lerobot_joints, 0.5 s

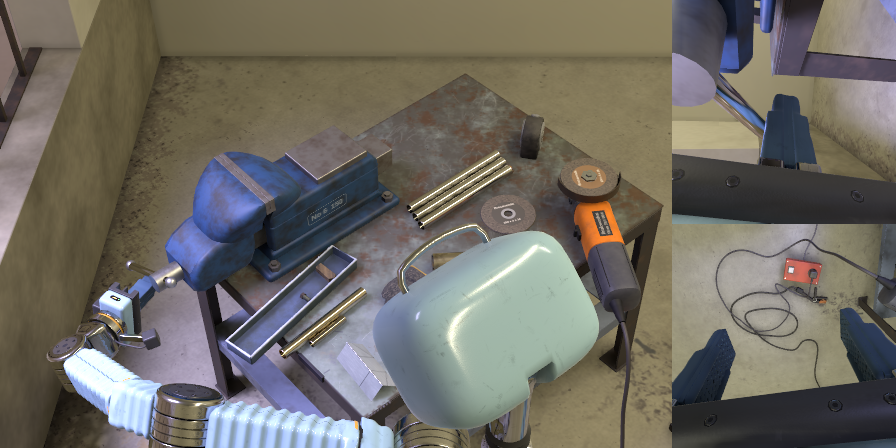R joints -47 32 -9 55 -11 106 37, 450 21 775, 0 0 -100, 0 100 0, 94. L joints -41 -66 -115 56 36 66 -28, 10 849 460, 91 39 -14, -15 1 -99, 0. Torso joints 132. Camera -528 -398 1916, 42 56 -72, 76 -65 -6
{"right_j1.pos": -46.7, "right_j2.pos": 32.2, "right_j3.pos": -8.6, "right_j4.pos": 55.0, "right_j5.pos": -11.2, "right_j6.pos": 105.7, "right_j7.pos": 37.0, "right_grip.pos": 100, "left_j1.pos": -40.8, "left_j2.pos": -66.2, "left_j3.pos": -114.7, "left_j4.pos": 55.5, "left_j5.pos": 36.0, "left_j6.pos": 66.2, "left_j7.pos": -27.8, "left_grip.pos": 0, "t1.pos": 132.4}

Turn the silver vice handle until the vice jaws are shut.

{"right_j1.pos": -46.7, "right_j2.pos": 32.1, "right_j3.pos": -8.6, "right_j4.pos": 55.1, "right_j5.pos": -11.2, "right_j6.pos": 105.6, "right_j7.pos": 37.0, "right_grip.pos": 100, "left_j1.pos": -43.7, "left_j2.pos": -63.7, "left_j3.pos": -114.2, "left_j4.pos": 48.5, "left_j5.pos": 35.4, "left_j6.pos": 68.1, "left_j7.pos": -21.4, "left_grip.pos": 0, "t1.pos": 132.7}
